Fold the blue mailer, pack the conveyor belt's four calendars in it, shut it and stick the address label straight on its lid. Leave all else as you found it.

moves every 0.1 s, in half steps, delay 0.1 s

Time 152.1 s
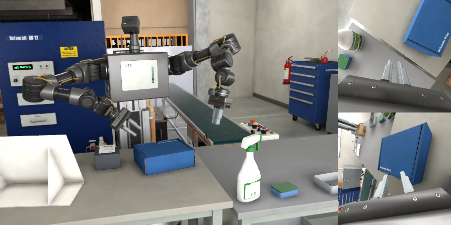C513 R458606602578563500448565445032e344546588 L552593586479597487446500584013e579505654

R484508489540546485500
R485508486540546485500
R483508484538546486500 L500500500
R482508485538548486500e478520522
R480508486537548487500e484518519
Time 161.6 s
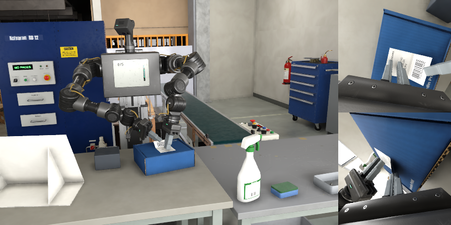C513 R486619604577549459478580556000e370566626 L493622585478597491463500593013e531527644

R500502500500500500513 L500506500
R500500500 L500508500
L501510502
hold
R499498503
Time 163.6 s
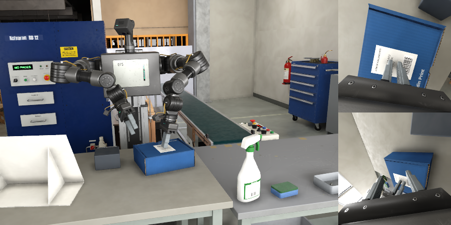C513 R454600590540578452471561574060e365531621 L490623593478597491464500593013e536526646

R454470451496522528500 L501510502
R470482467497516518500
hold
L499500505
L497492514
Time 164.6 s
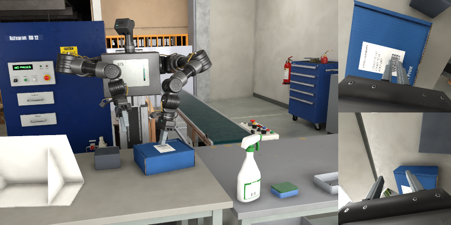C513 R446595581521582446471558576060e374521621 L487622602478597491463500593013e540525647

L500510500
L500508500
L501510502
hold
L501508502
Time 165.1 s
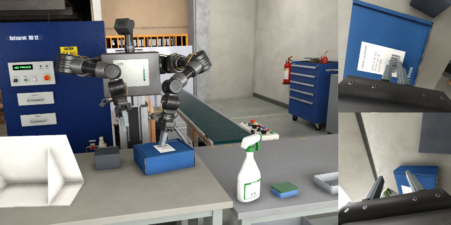C513 R446595581521582446471558576060e374521621 L487623602477597490463501593013e540526647

L499492503
L501474509
L507458519
L518456529
L523458535e535464523
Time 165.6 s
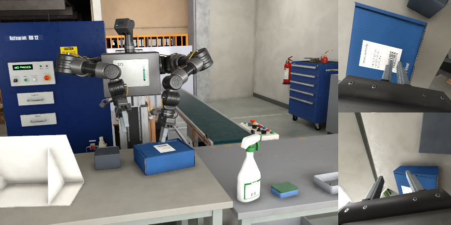C513 R446595581521582446471558576060e374521621 L488617604478597491463500593013e542522649

L524462532e533464524
L514476519
hold
hold
hold
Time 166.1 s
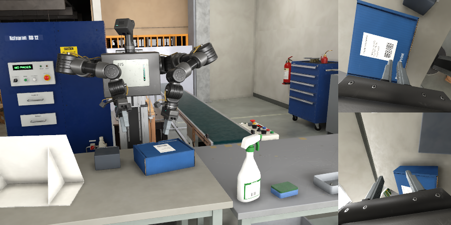C513 R446595581521582446471558576060e374521621 L492611610477597491463500593013e549516653

hold
L501500502
hold
R501500502
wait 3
L533478501500502500540
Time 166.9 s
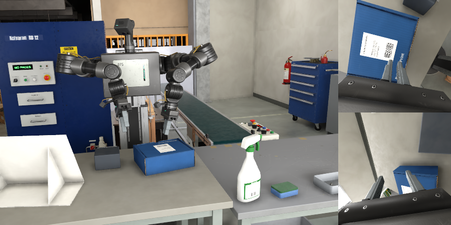C513 R447595581521582446471558576060e374521621 L492611610477597491464500593013e549516653

L566454500500502500540
L583444499500500500540
R501500502 L584446500500500500538
L580446501
L579446499
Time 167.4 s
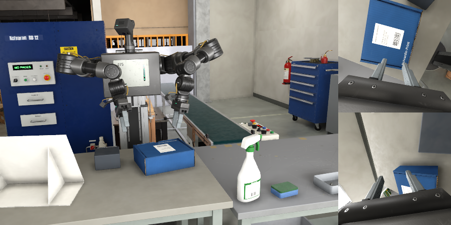C513 R447595582521582446471558576060e374521621 L507601610477597491464500593050e558509661

L579446499
L575452501
L548470502
hold
hold
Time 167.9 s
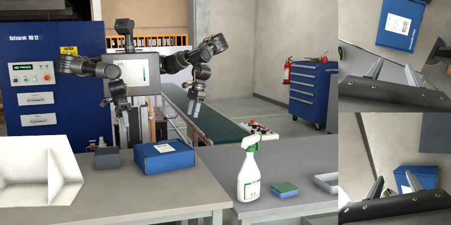C513 R447595582521582446471558576060e374521621 L526588610477597491464500593059e567503671

hold
hold
hold
hold
hold
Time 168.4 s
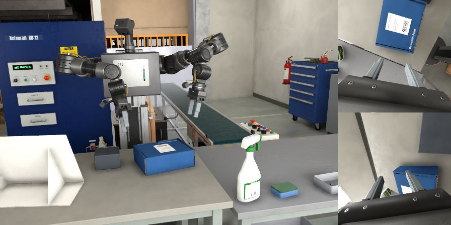C513 R446595581521582446471558576060e374521621 L526588610477597491464500593059e566503671

hold
hold
hold
hold
hold
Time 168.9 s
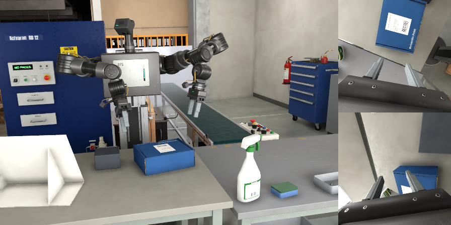C513 R446595581521582446471558576060e374521621 L526588610477597491464500593059e566503671

hold
hold
hold
hold
hold
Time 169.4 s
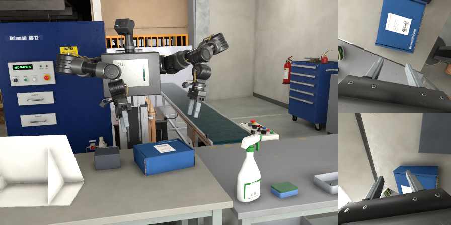C513 R446595581521582446471558576060e374521621 L526588610477597491464500593059e566503671

done
